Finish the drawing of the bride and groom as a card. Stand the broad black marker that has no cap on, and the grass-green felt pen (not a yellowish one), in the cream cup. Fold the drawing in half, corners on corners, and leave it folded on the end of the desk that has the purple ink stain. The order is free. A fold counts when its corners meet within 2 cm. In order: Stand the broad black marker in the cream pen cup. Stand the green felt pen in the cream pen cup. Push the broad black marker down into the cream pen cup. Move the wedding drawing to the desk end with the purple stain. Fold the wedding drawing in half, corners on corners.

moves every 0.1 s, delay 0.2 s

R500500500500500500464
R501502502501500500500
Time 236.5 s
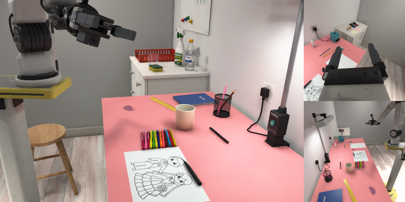C520 R484510363564507424429467438068

R503506504502501500500
R506513509504502499500
R510520515506504499500
R514528522509505499500
R518535527511506499500
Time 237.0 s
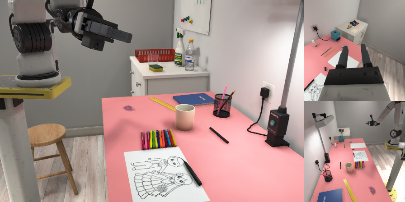C520 R486514366562510423428470438032

R519539529512506499500
R520540530513507499500
R520541530513507499500
R520541530513507500500
R519541530513506500500
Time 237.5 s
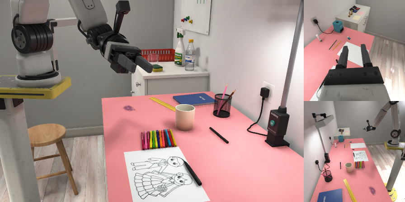C520 R497535381553527419419486443032

R519540530512506500500
R517535526511506501500
R514529521509505502500
R512526518508504501500
R511526518508503501500
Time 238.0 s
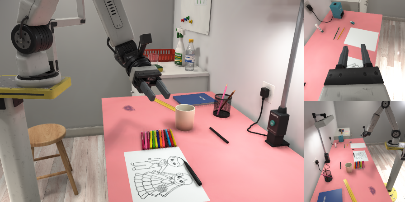C520 R506554395543544421413496450032

R513529521509504502500
R516535525510505503500
R518540529511506503500
R518542530511506504500
R518543530511505504500
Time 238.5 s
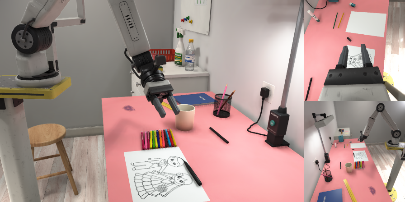C520 R514572407535558426409501458032

R519543530511505504500
R519542530510506504500
R518542529510506505500
R516541527510505504500
R514538523509504503500
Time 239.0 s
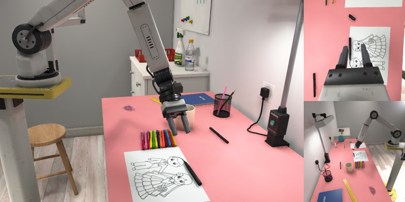C520 R524594423523573436405501468032

R511534517507503503500
R508530510505503502500
R506527504503502501500
R504526500502501501500
R502523498
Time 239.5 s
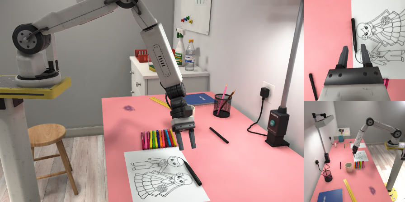C520 R530612431516581443403501474032

R501518497
R501512498501500500500
R501508498
R501505499
R500503499
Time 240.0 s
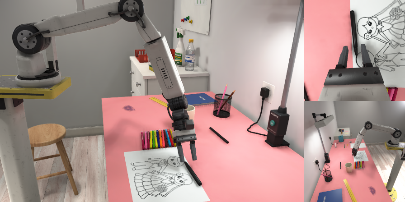C520 R531621430515582445403500475032

R499502500
hold
R500500500
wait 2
R500500500
R499502499
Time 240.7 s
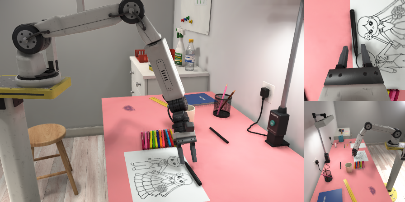C520 R531622429515582445403500475032

R498504499
R498505498
R499505498
R499505499
R500505500
R500505500
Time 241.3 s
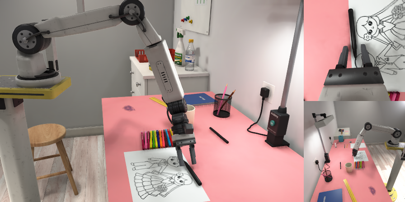C520 R530624429515582445403500475032

R500505500
R500505500
R500500500
hold
hold
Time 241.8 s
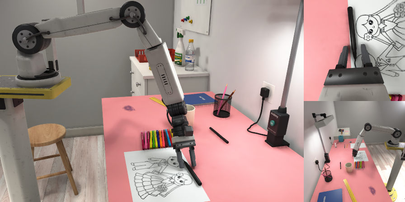C520 R530625429515582444403500475032

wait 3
R500500500
R500499500499501500475
hold
R500500500500500500500
hold
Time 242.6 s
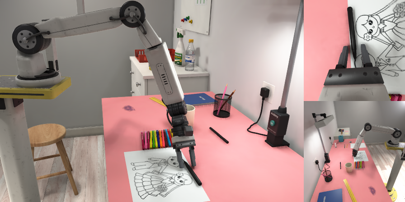C520 R530625429514582444403500475015

R500499500
R500495500
R500489500
R500481500
R500476500
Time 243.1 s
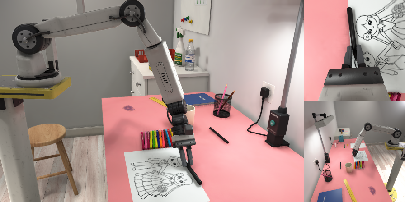C520 R530622429514582444403500475011

R500477500
R500482500
R500490500
R500496500
hold
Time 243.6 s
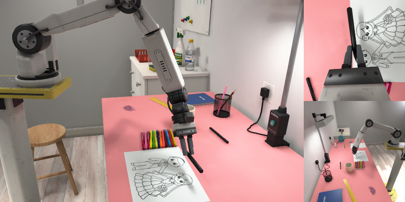C520 R530613429514582444403500475011

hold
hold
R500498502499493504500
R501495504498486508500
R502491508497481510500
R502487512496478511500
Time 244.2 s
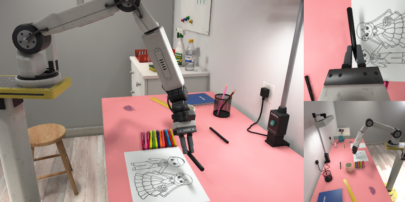C520 R530612429515582444405496469011

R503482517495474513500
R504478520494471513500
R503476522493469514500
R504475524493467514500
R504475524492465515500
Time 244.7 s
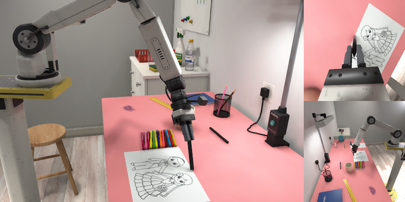C520 R532602438523581446437470428011

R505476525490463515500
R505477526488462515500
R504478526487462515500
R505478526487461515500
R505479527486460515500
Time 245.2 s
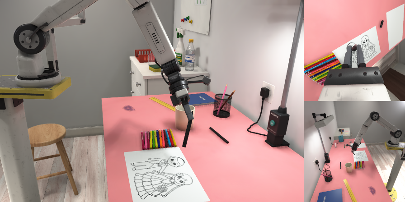C520 R534590451534580450496449414011

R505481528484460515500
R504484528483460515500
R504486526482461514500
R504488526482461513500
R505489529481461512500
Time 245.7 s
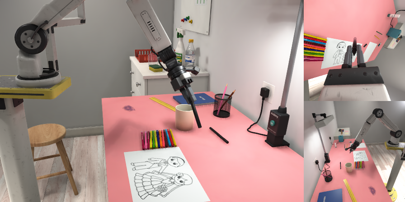C520 R537579466546578458568438460011

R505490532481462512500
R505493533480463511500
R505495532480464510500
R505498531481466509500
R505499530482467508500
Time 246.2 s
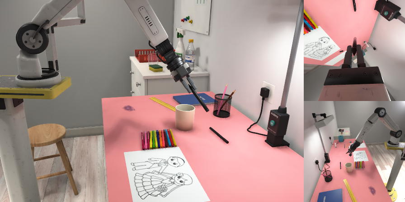C520 R540575483556576467582455535011

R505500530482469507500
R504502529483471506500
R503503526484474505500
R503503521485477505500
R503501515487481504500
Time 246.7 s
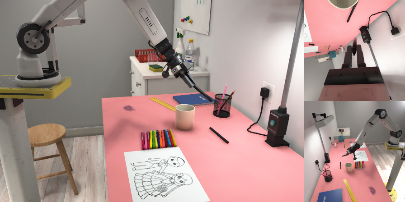C520 R542575496561575475557481580011

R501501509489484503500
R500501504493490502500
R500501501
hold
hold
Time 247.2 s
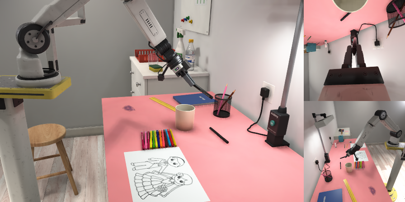C520 R543576502563574478532500595011

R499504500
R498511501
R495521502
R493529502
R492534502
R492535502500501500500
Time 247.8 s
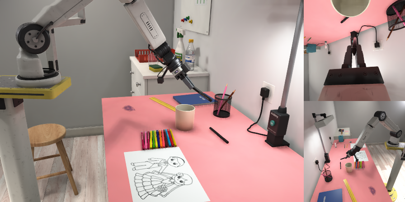C520 R542582503563574478533500594011

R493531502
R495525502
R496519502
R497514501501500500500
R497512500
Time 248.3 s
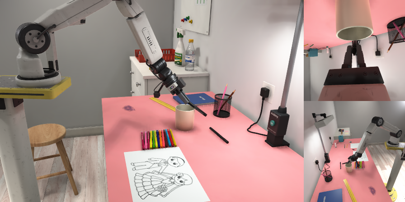C520 R539598504563574477534500594011

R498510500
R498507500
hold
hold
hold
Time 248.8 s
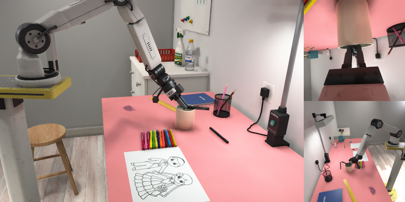C520 R538602504563574478534499594011

R500501500500500501512
hold
hold
hold
R500497500
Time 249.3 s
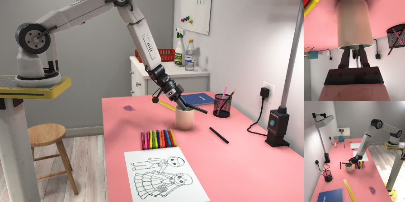C520 R538603504563574478534500594023

R499492500
R497483500
R496472501
R492464498500500500489
R488462490
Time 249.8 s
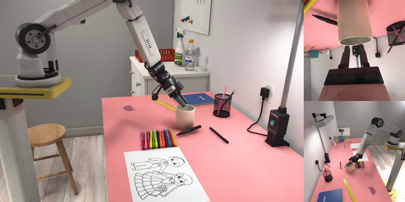C520 R537596504563575478534499594023

R483471479502502501500
R480488469507505505500
R479503464512508508500
R479511463516510510500
R480515464520513512500
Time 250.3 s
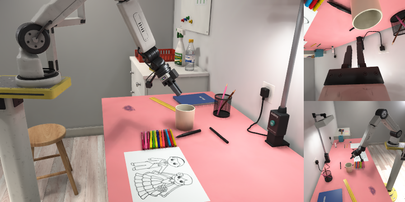C520 R528585495559579480538494592012

R481518467522515514500
R484517475520514512500
R489512485513510508500
R493508491508507506500
R495506493507506505500
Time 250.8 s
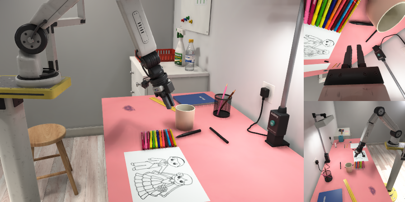C520 R518593478538593500562474574012

R496506493507505504500
R496506493507505504500
R495506492506505505500
R494508491507507506500
R490514485514513511500
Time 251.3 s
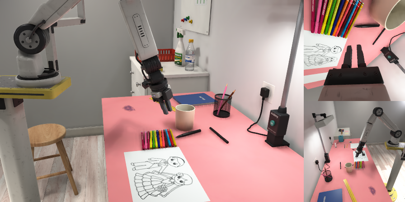C520 R516596475531595509571470563012

R486519479521519517500
R483522475523521520500
R483523475522522521500
R485524477521521520500
R487524480519518518500
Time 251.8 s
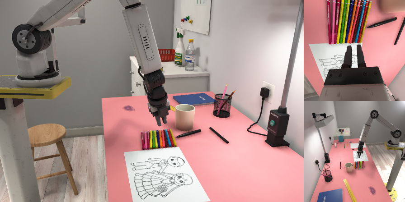C520 R508606464511593535594478527012

R490524485516514516500
R493523491512510513500
R496520495507505508500
R498516498
R500511499
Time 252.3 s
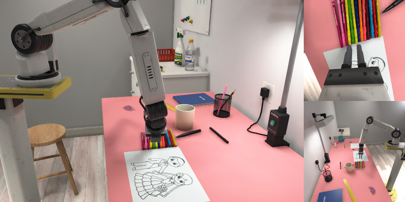C520 R503618457499582558600500501012

R501507500
R501504500
R500503500
hold
hold
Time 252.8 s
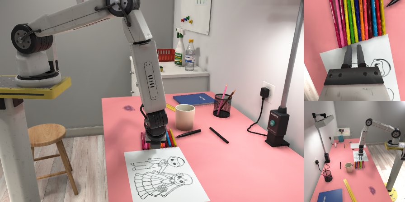C520 R503622457499582558600500501012

hold
R499503501500501500500
R499507502
R499507504
R500504506
R500502507
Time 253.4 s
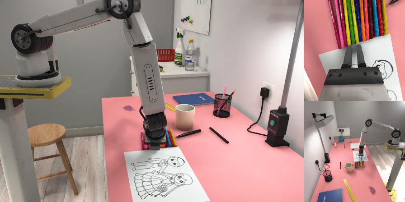C520 R503624458500582558600500500012

R500501508
R499500509
R499501509
R500502508
R499502508
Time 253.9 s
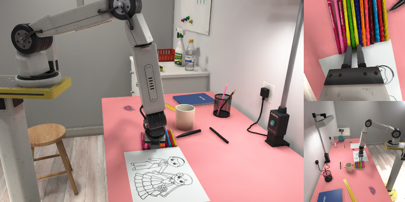C520 R503624462500582558600500500012

R499503507
R499504506
R499504504500500500488
hold
hold
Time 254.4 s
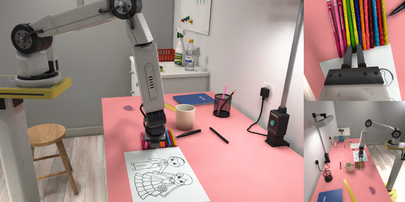C520 R503624464500582558600500500009

hold
R499501502
R499496502
R500488502
R501478501
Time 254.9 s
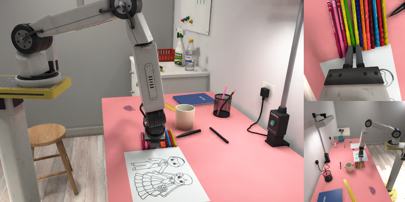C520 R503624464500582558600500500007

R500476500
R500480500
R499488500
R500495500
hold
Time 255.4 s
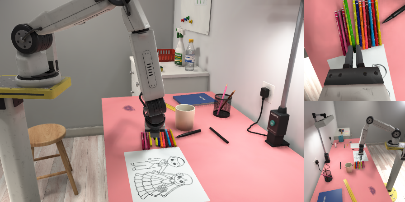C520 R503614465500582558600500500007

hold
hold
R501497501499498498500
R503493504499495496500
R506486508498491493500
R509481511498487490500
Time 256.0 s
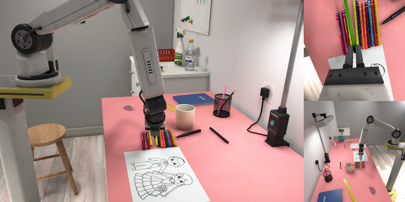C520 R503612465500582557600497504007

R512474514497483486500
R513470518497480484500
R515468520496478482500
R516469520496477482500
R515470519496477482500
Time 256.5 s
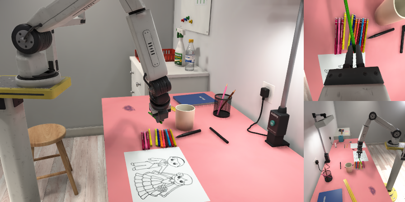C520 R510599473504585552590474535007

R515471520496477482500
R515473520495477482500
R516475519495478482500
R516477519496478482500
R515479518496479483500
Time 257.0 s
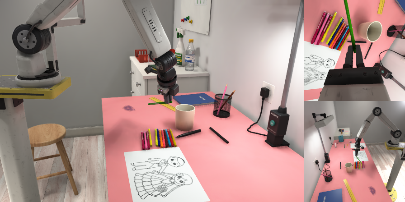C520 R518584483512587547555454570007

R512484515496482486500
R509488513497486489500
R510489513497486489500
R511489514496484487500
R513489517495481485500
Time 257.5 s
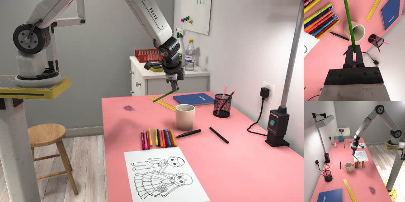C520 R525575491519587546517451585007

R515488519494479483500
R516490520494478482500
R516491521494477482500
R516493522494477482500
R517494522493478482500
